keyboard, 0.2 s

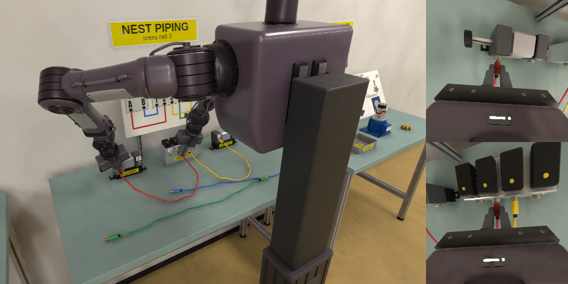R -136 637 1136, -40 90 18, 81 26 52, 12. L -373 638 986, 0 89 45, 82 -26 51, 12. Base. Camera 702, 0 46 89, 100 -1 0

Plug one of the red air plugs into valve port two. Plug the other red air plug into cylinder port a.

R> a3 w3 x12 L> a2 w4 x12
